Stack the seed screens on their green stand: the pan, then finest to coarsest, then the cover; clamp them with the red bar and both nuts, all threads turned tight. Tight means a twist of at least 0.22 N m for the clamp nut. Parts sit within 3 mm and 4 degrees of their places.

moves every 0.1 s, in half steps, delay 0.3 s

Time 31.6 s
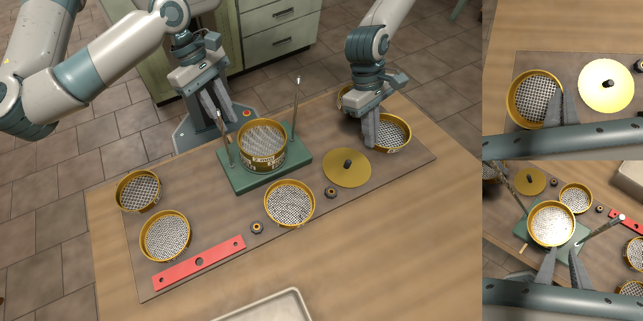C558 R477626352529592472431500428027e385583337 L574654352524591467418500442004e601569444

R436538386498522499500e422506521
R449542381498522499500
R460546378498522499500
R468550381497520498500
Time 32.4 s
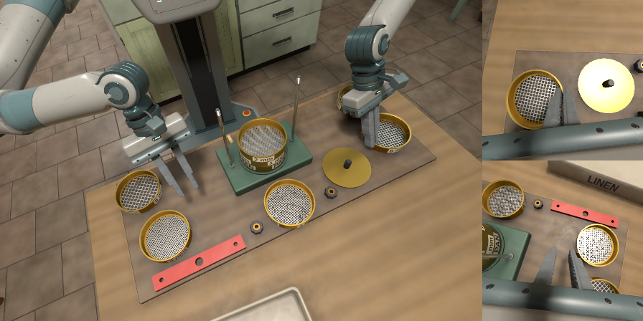C558 R454640313521591465414500449027e355586343 L574654352524591467418500442004e601569444

R497516472
hold
hold
hold
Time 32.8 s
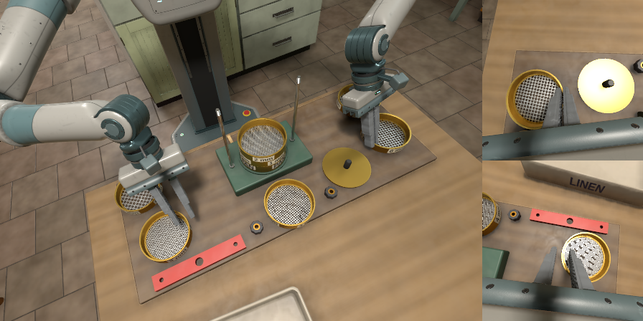C558 R451646300519591462410501456027e355589344 L574654351524591467418500442004e601569444

hold
hold
R501498503
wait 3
R498518503
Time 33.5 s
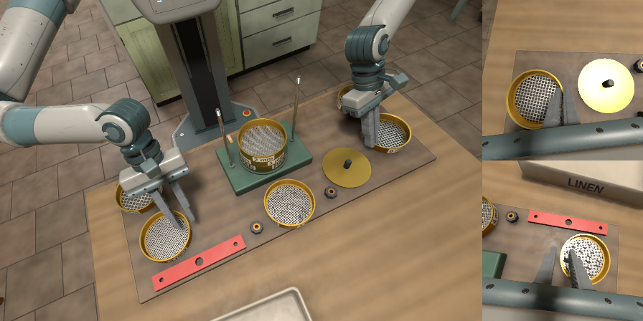C558 R451647299519590461410501457027e356590344 L574654351524591467418500442004e601569444

R498536503501500503500
R498542503
R499532502
R499518502
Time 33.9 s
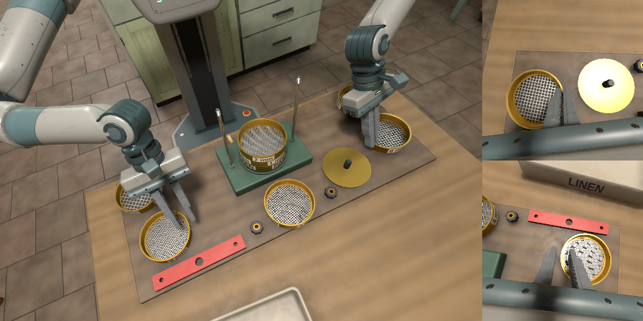C558 R452649300519590462410501457027e356590344 L574654352524591467418500442004e601569444

hold
hold
hold
hold
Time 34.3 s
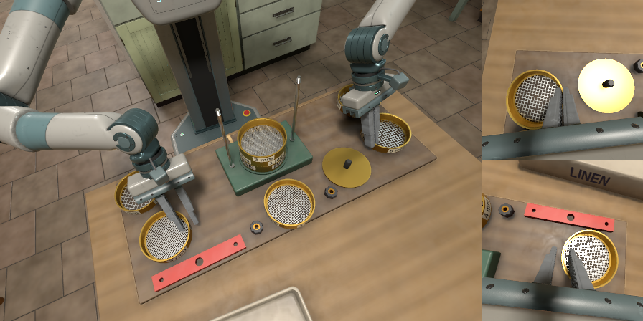C558 R452654300518591462410499457027e357593344 L574654351524591467418500442004e601569444

hold
R497498501
hold
hold
R497498501
hold
hold
R499498502498500499474
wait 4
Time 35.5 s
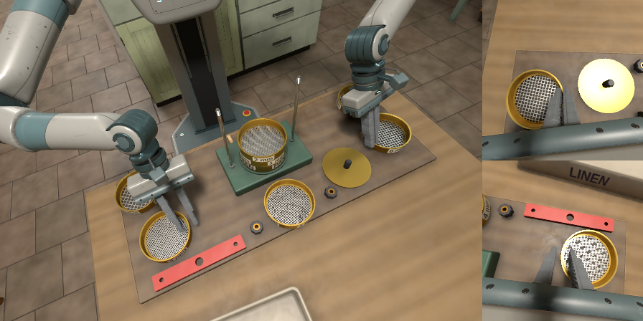C558 R451654300518591462410500457015e356594345 L574654351524591467418500442004e601569444

hold
R502478501
R506458502500498500500e508472488
R524434499500492500500e522462481
R545422501502488501500
R569416500502486501500
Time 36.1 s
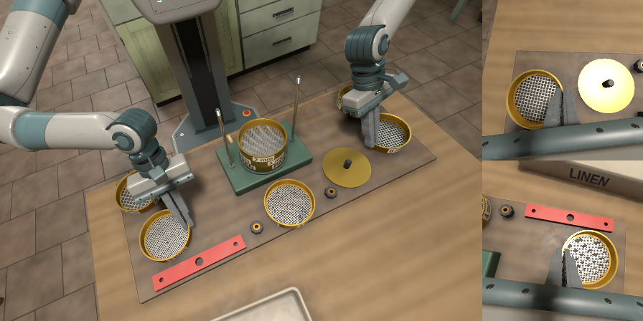C558 R452653300518590461410500457004e356593345 L574654351524591467418500442004e601569444

R586418503502484501500
R597424508499482502500
R601428513499482502500
R604434520500484500500
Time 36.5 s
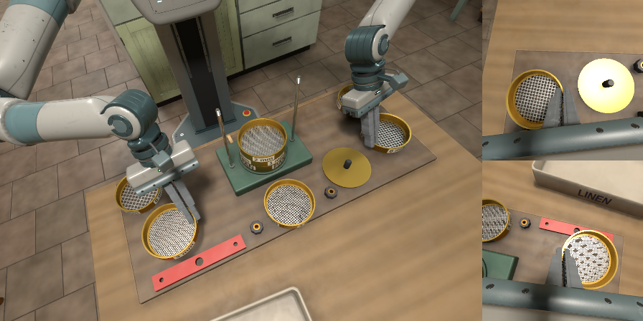C558 R461640299521591464413500451004e362586341 L574654351524591467418500442004e601569444

R607440527500484500500
R606448538498484499500
R603452550498482499500
R596460565498482499500
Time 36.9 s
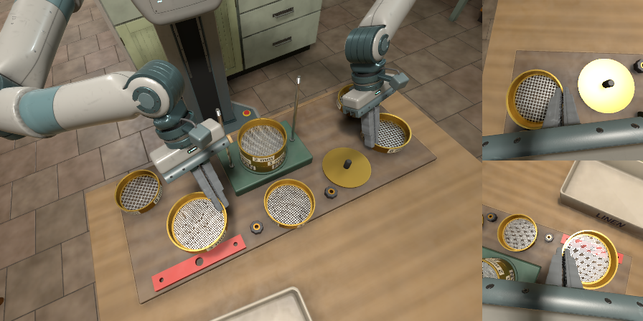C558 R479628302524591467419500442004e378580337 L574654351524591467418500442004e601569444

R587466578498482499500
R576478592500484500500
R563486605501484498500
R546496613501482498500
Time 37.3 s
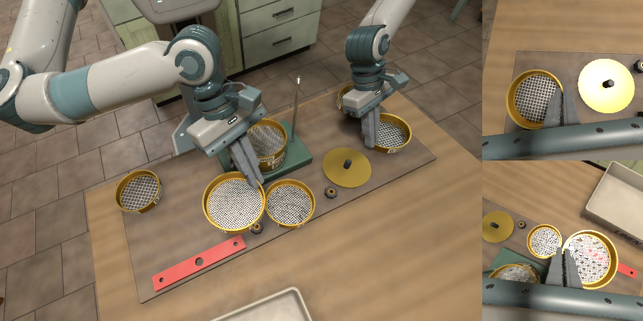C558 R498620311527591469426500433004e394575336 L574654351524591467418500442004e601569444

R531502618499482497500e532506506
R516510622498482499500
R504514622500484500500
R495518614500484500500
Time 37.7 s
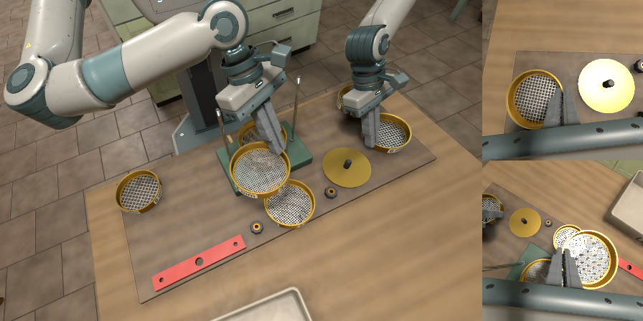C558 R509618329531591472433500426004e405575337 L574654352524591467418500442004e601569444

R491520599500486500500
R487520575500488500500
R489518553500492500500
R493510529
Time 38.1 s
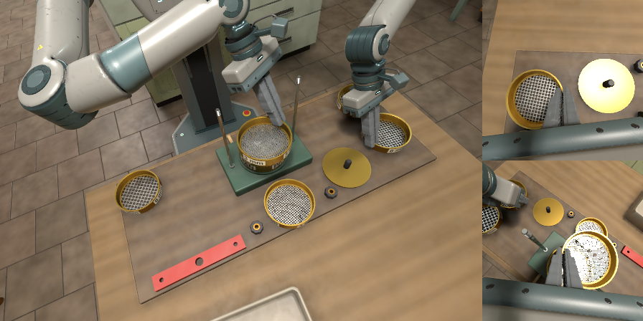C558 R510621350534590474441500419004e409577338 L574654352524591467418500442004e601569444

R496504514
hold
hold
hold
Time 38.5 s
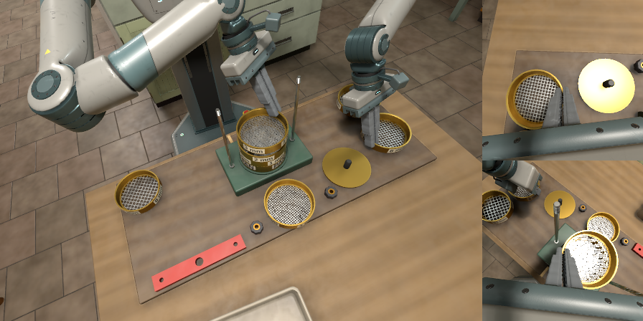C558 R509624359536590476444500417004e410580339 L574654352524591467418500442004e601569444

R494508501
R493518503500498500500
R492522505
R496518502
R496510502499500502500
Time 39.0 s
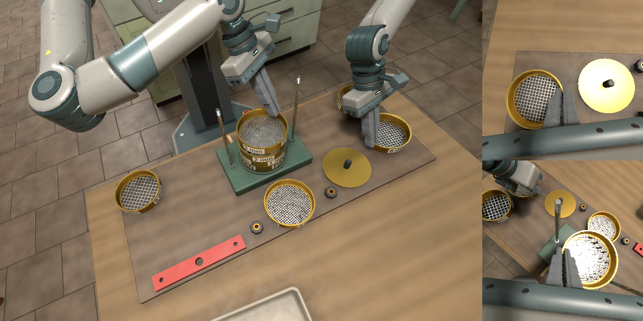C558 R509625359536590476444500417004e410581339 L574654352524591467418500442004e601569444

hold
hold
R497500501
hold
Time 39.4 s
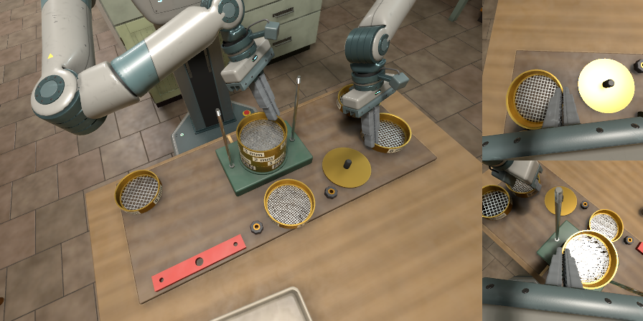C558 R508628359535590476445500416004e409583339 L574654352524591467418500442004e601569443

R497500501500500500522
hold
hold
hold
hold
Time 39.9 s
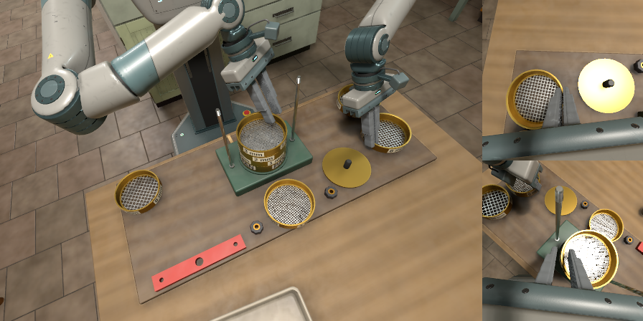C558 R508628359535590476445500416026e409583339 L574654352524591467418500442004e601569444

hold
R497480501
R501462496
R507450471
R515452440
R519462412
R521470394
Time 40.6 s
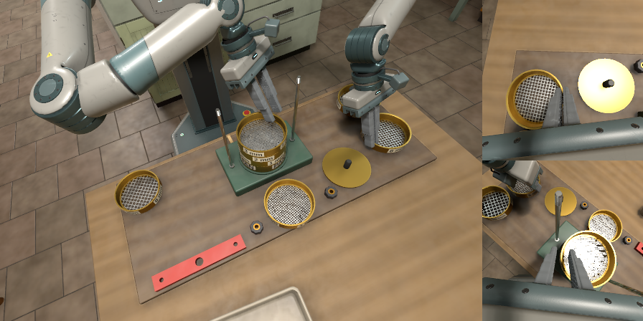C558 R508626359535591476445500416026e410582339 L574654352524591467418500442004e601569444

R518484388499500497500
R513498384
R505520386499498497500
R497536391
